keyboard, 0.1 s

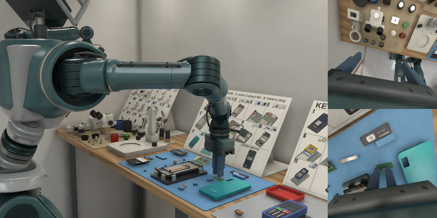R 184 391 1051, 0 100 0, 41 0 -91, 16. L -357 120 1551, 0 100 0, 60 0 -80, 110. Base. Camera 415, 0 17 99, 100 -1 0

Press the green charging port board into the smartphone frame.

R> f2 s1 e1
